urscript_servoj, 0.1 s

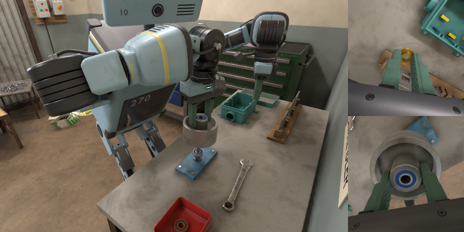R joints 141 24 -87 104 111 -96 -88, 445 -65 1021, 0 1 -100, -19 -98 -1, 41. L joints 151 48 -100 111 113 -94 92, 459 222 1017, -1 0 -100, -51 86 0, 16. Torso joints 345. Base. Camera 769 -451 1323, -65 57 -50, 67 74 -1
servoj([2.4630, 0.4269, -1.5143, 1.8154, 1.9302, -1.6781, -1.5358]) # right
rq_move(159) # right
servoj([2.6304, 0.8331, -1.7493, 1.9305, 1.9671, -1.6473, 1.6107]) # left
rq_move(218) # left
set_torso([0.345])
set_base([0.000, 0.000, 0.0000])

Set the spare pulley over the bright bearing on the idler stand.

servoj([2.4367, 0.4346, -1.5459, 1.8439, 1.8975, -1.6389, -1.5287]) # right
rq_move(182) # right
servoj([2.6295, 0.8307, -1.7497, 1.9248, 1.9669, -1.6482, 1.6074]) # left
rq_move(236) # left
